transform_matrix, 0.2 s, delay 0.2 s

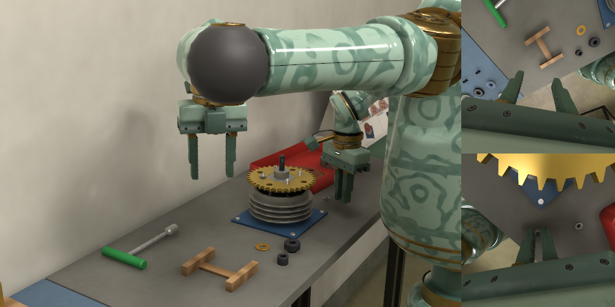R 285 -98 883, 0 0 -100, 89 -46 0, 12. L 359 305 1052, 0 1 -100, -71 -70 0, 49. Base. Camera -196 1081 1402, 53 -79 -32, -83 -56 0
right matrix: 0.456 0.890 0.002 0.285 0.890 -0.456 0.003 -0.098 0.003 0.000 -1.000 0.883; gripper: 0.012
left matrix: 0.705 -0.709 -0.001 0.359 -0.709 -0.705 0.006 0.305 -0.005 -0.003 -1.000 1.052; gripper: 0.049
base: 0.000 0.000 0.000

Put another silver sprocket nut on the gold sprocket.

right matrix: -0.391 0.920 -0.002 0.298 0.920 0.391 -0.003 -0.086 -0.002 -0.002 -1.000 0.920; gripper: 0.009
